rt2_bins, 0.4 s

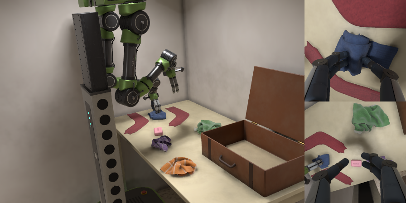R 348 -97 291, 17 1 -98, -30 -95 -6, 30, tips 0 -24 145, 12 23 146, -12 23 146. L 357 232 46, 0 -26 -97, -1 97 -26, 32, tips 0 25 145, 12 -25 146, -12 -24 146. Base. Camera -497 -1692 815, 38 87 -31, 90 -42 -9

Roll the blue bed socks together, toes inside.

0 128 128 128 128 128 128 194 128 128 128 128 128 128 128 128 128 128 131 145 142 124 128 192 128 129 128 128 128 128 128 128 129 128 128 128
